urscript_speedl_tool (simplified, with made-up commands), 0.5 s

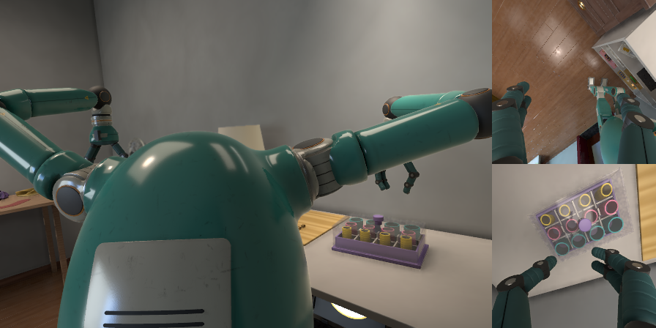R 442 206 865, 0 100 3, -50 -3 87, 52, tips 0 -35 145, 12 34 146, -12 34 147. L -453 104 925, 0 100 0, 100 0 -8, 126, tips 0 75 145, 12 -74 147, -12 -74 147. Base. Camera 404, -1 12 99, 100 7 0

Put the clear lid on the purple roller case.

halt
